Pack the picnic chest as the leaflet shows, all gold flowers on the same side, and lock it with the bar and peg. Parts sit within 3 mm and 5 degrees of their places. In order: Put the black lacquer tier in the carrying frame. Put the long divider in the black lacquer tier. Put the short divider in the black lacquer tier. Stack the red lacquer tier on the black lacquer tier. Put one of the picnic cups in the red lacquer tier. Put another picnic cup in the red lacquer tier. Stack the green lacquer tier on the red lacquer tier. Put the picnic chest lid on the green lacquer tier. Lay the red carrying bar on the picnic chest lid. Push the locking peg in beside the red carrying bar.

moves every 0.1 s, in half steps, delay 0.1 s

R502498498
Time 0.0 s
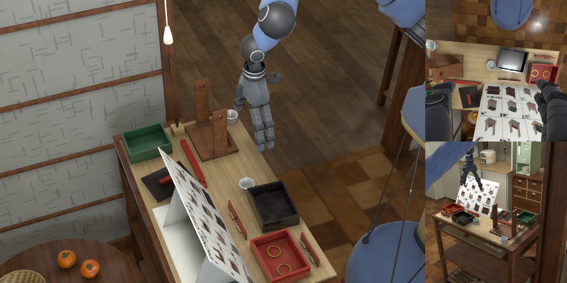C545 R525788560501600500539500408152t500408677i515590678m485590678e558674662

B501500495
B504500481
R504496501 B507501463
B509501449
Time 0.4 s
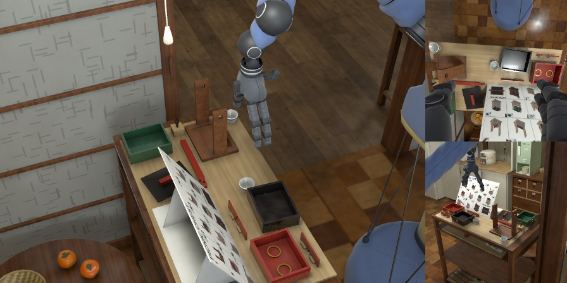C545 R523788566501600501535500406152t500408677i515590678m485590678e559674665

B511501442
B511501441
B510501445
B508501457
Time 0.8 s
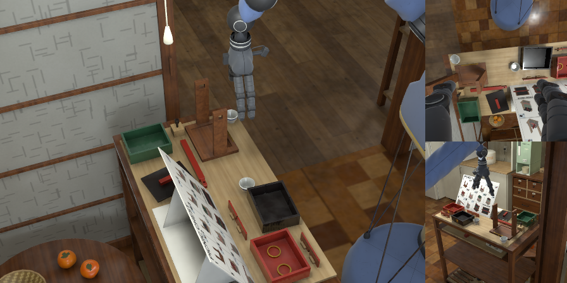C545 R517788597501600500518500402152t500408677i515590678m485590678e569674687

B505501473
hold
hold
hold
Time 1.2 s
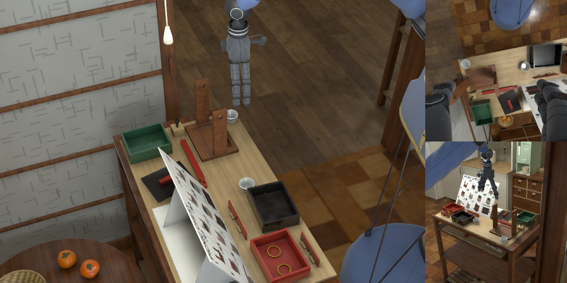C545 R516788608501600500512500401152t500408677i515590678m485590678e575674697

hold
R513518476500490500500t500502500i500498500m500498500
R523538448500476500500t500505500i500495500m500495500
R529552429500462500500
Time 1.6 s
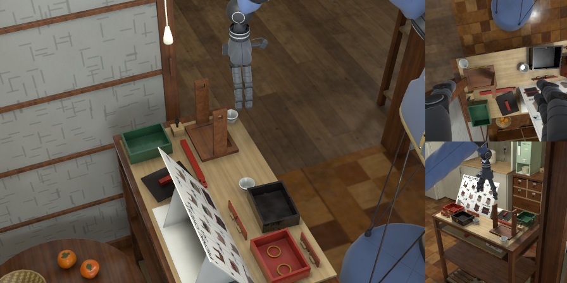C545 R518792603501600500521500402152t500411677i515587678m485587678e573675694

R533558421500452500500t500504500i500496500m500496500e466514444
R537562418500444502500t500501500i500499500m500499500e467512438
R537562420498438502500t500507503i500494502m500494502e465516436
R535562420498434500500t500501500i500499500m500499500e465518434
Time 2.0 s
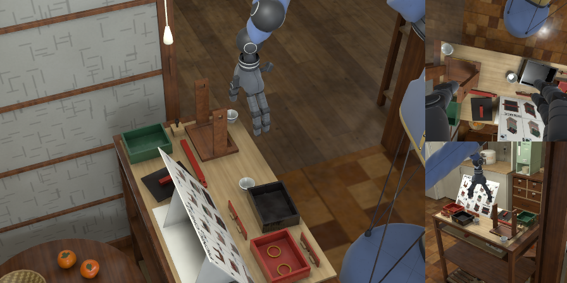C545 R525805587500600501553501415147t500414677i515584679m485584679e567677683

R535562420498432500500t500506502i500495501m500495501e468520428
R535562420498430500500t500499498i500501499m500501499e472522425
R533560421498430500500t500502500i500499500m500499500e472524425
R535560418498430500500t500497498i500503499m500503499e472524417
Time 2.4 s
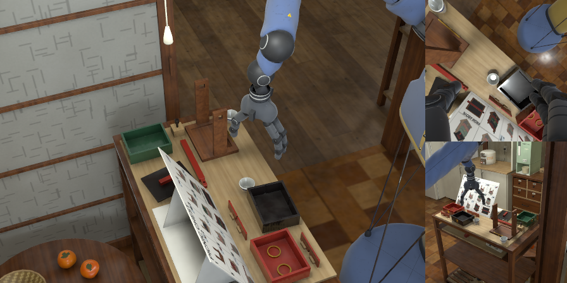C545 R532819570501600501589500454140t500418678i515581679m485581679e561680665

R535560418498432500500i500502499m500502499e476524414
R535562420498438500500e478530414
R534562423498444502500e482532414
R533562429498452502500e483536420
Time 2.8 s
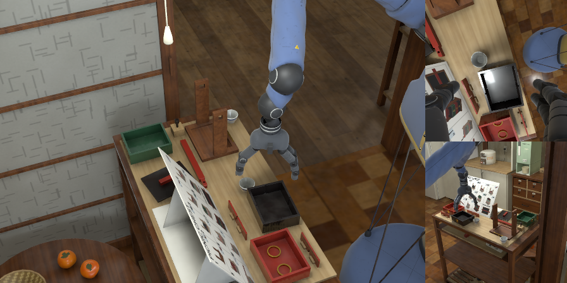C545 R540835550500600501600499508144t500416676i515583678m485583678e555686640

R529556435498462500500e486536427
R520546455498476500500
R513532474498488500500
R507516489
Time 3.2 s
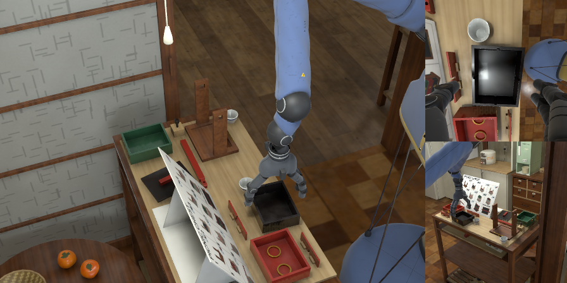C545 R544845541500600501596499528144t500416676i515583678m485583678e553691629

hold
hold
hold
hold
hold
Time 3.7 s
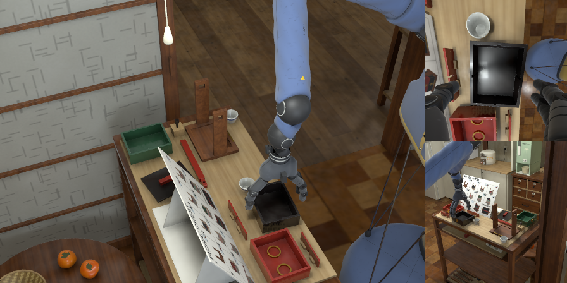C545 R545846540500600500596500528144t500416676i515583678m485583678e552693628

hold
R502496500
hold
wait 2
R504514497t500506500i500492500m500492500
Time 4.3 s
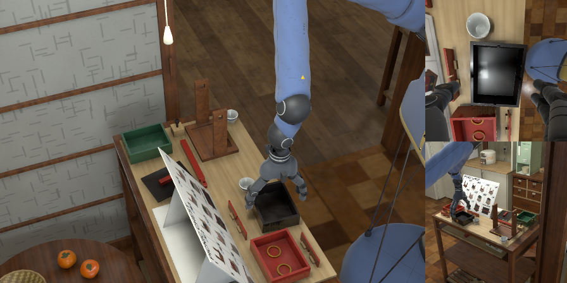C545 R545846540500600500596500528144t500416676i515583678m485583678e552693628

R504532499502500502500i500489500m500489500
R502534500t500505500i500495500m500495500
R502526498t500502500i500496500m500496500
R502512500
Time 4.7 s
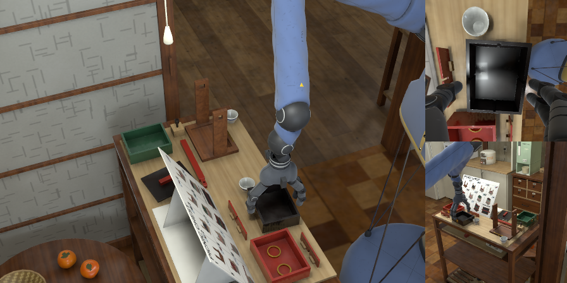C545 R545852540500600501596500528129t500422677i515574678m485574678e551696626

Rt500502500
Rt500504500
Rt500502500i500498500m500498500
Rt500502500i500497500m500497500
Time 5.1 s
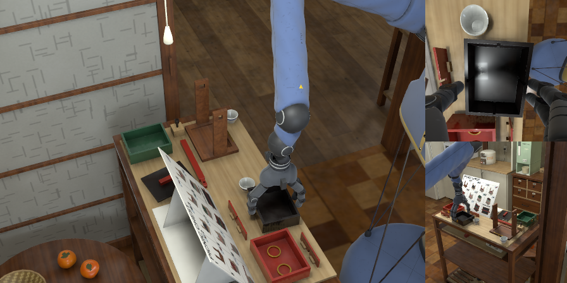C545 R545853540500600501596500528124t500426677i515572678m485572678e550697626

Rt500504500i500495500m500495500
Ri500495500m500495500
Rt500504500i500495500m500495500
Rt500505501
Rt500515501i500489501m500489501
R502498498t500525501i500482501m500482501
Rt500523501i500483501m500483501
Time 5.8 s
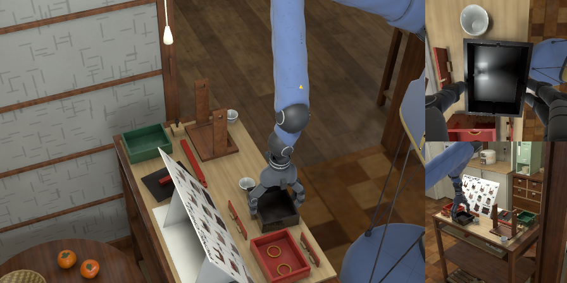C545 R545853540500600501596500528114t500430677i515567678m485567678e550697626

R502496498i500482501m500482501
R504486497t500520501i500483501m500483501
R504468499t500519501i500485501m500485501
R502438500t500518501i500486501m500486501e518460514
R502412500t500517501i500487501m500487501e527444519
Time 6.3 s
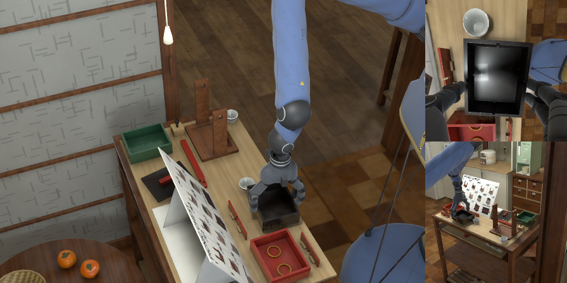C545 R545847540500600500596500528115t500429677i515566678m485566678e552693628

R504398497500498500500t500516501i500488501m500488501e532440524
R504396497t500515501e534442524
R502398500i500489501m500489501e536444523
R500404502e533448522
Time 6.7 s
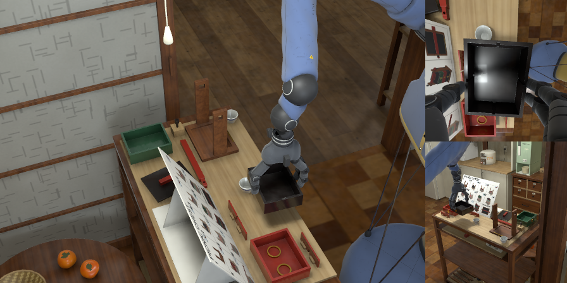C545 R545824541499600500596501529115t500429677i515567678m485567678e560678634

R495414509502498500500e530456526
R489424520e526462531
R482436533e524468539
R476446544500498498500e518474544
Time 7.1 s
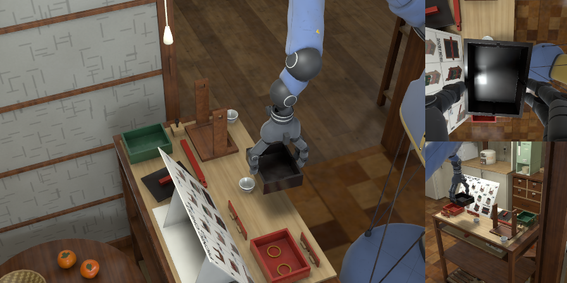C545 R543809544499600500595500530115t500429677i515567678m485567678e566671639

R466460559e513482553
R459470570502498500500
R456478577502498502500
R453480581500498502500
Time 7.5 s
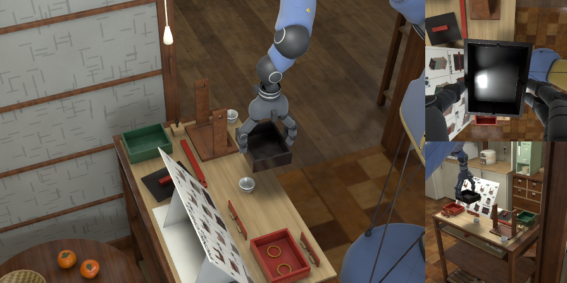C545 R533801560500600500595500532115t500429677i515567678m485567678e570665655

R451480585500498500500e512496561
R450480588502496500500e505508566
R451480585e494524572
R449482584502498502500e488534574
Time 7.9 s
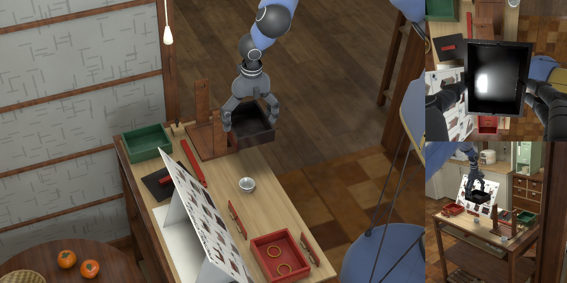C545 R523798578500600500594500534115t500429677i515567678m485567678e572665666

R449480584502498502500e491534570
R451480583e491536568
R451480585502498502500e493536564
R451482585e501524552
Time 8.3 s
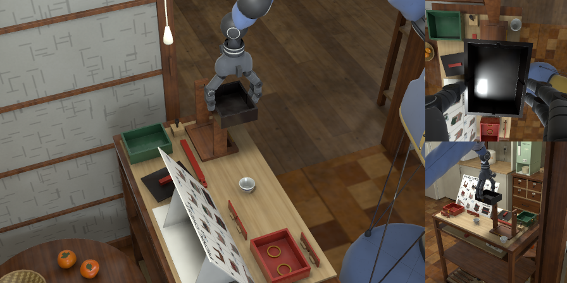C545 R511794597500600500594500535115t500429677i515567678m485567678e571672684

R451484583502498500500e509510539
R453486581e510506531
R459500568e504512526
R467516553502500502500e495518519
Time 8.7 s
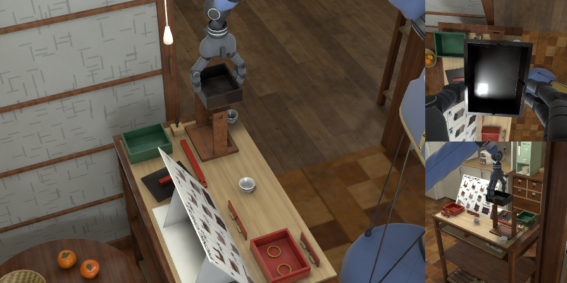C545 R499792617501600500593500536115t500429677i515567678m485567678e573676696

R482528529
R495528509e482530513
R502516500e485526510
R504502497
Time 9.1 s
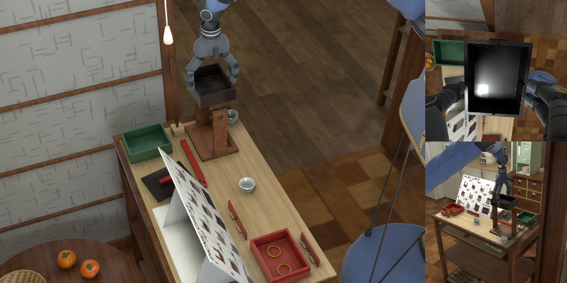C545 R497798622500600500593499537115t500429677i515567678m485567678e571680698

hold
hold
hold
hold
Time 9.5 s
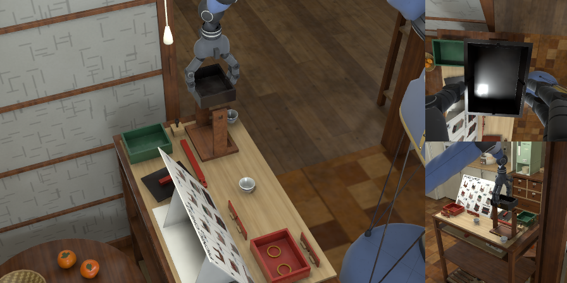C545 R497798622500600501593500537115t500429677i515567678m485567678e570681699

R504504497502498502500
R508512497
R508532497502500502500
R504552497
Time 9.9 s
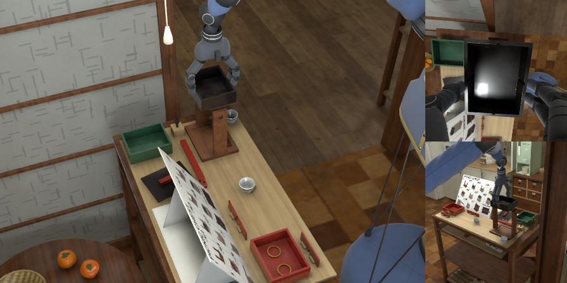C545 R497802621499600502593500537115t500429677i515567678m485567678e569682698

R502574498e464568519
R500584498e461580522
R502588500e467566511
R504586497e472552502
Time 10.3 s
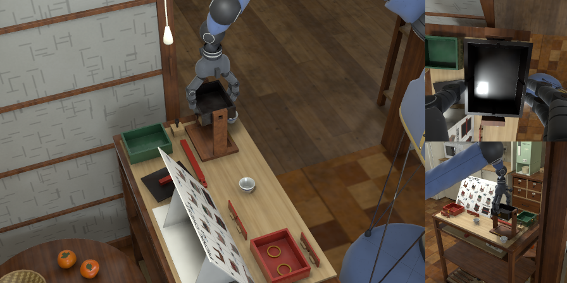C545 R497819622499600502593500537115t500429677i515567678m485567678e563693701

R504584497e469570510
R502584498e468586517
R500574500e475570509
R502560500e482546502
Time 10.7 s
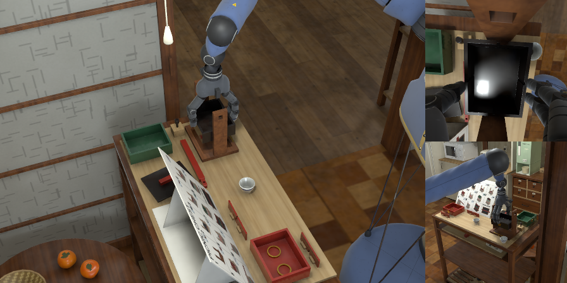C545 R497840622499600502593500537115t500429677i515567678m485567678e556711702

R503538495e488528498
R504520497e494518501
Re498508502
R504498499
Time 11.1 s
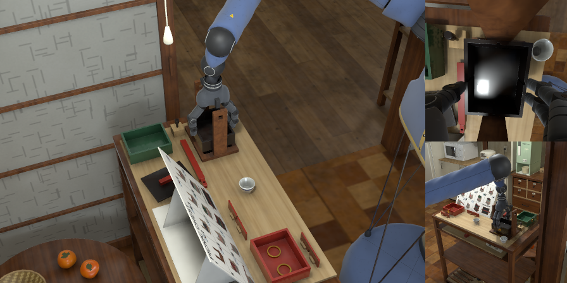C545 R497847622499600502593500537115t500429677i515567678m485567678e554714702

hold
R502498498
hold
R502498498
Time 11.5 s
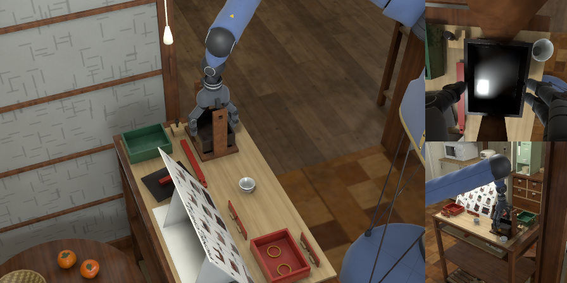C545 R497847621499600502593500537115t500429677i515567678m485567678e554714702

R502500500498502500500
R502508500
R502512500
R502512498
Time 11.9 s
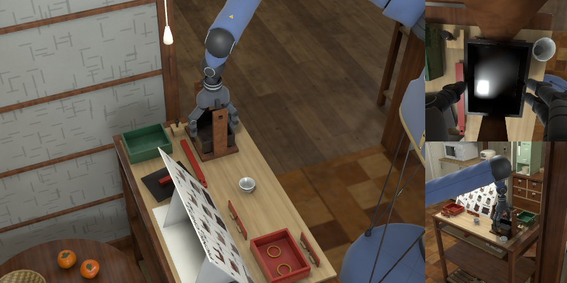C545 R497849622499600501593500536115t500429677i515567678m485567678e554715703

R502508498
R502506500
R502504500
R504502497
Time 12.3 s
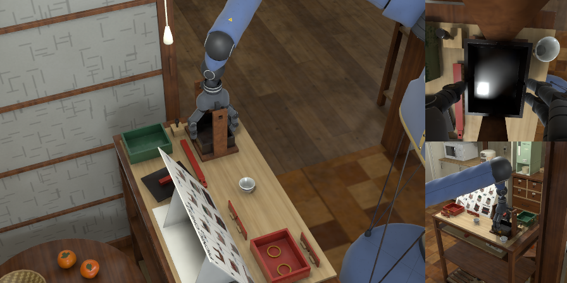C545 R497851622499600501593500536115t500429677i515567678m485567678e553717702

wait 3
Rt500508501i500494501m500494501
Rt500501500i500500501m500500501
R502496498t500498500i500501500m500501500
R502494498t500497500i500502500m500502500
R502486498t500496500i500503500m500503500
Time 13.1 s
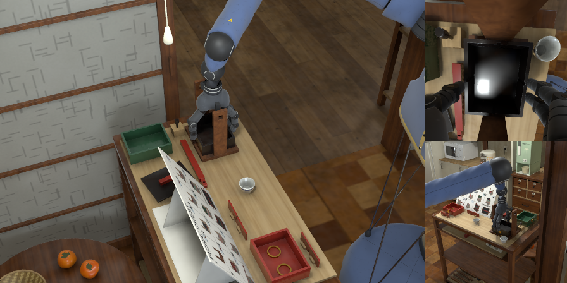C545 R497851622499600501593500536119t500427677i515569679m485569678e553717702

R502480500t500496500i500506500m500506500
R502472500
R502470498t500499500
R502480498
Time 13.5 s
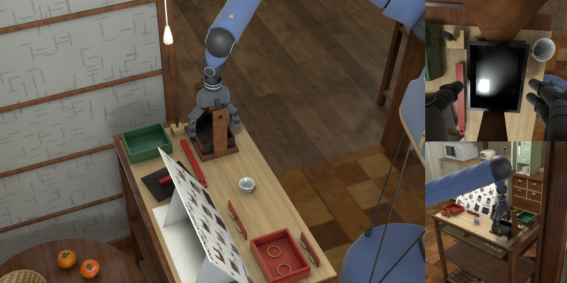C545 R497846622499600501593501536129t500423677i515574679m485574678e555715703

Rt500501500
R502498498
hold
hold
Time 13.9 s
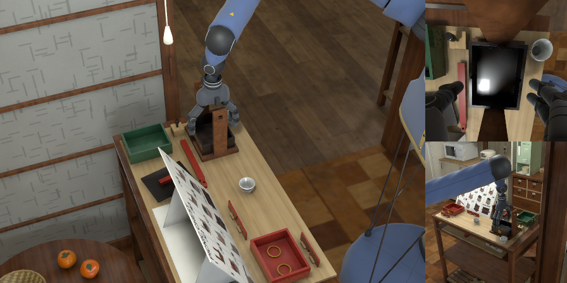C545 R497846622499600501593501536128t500424677i515574679m485574678e555714703

hold
R504496499
R506496499
hold
R502496498
hold
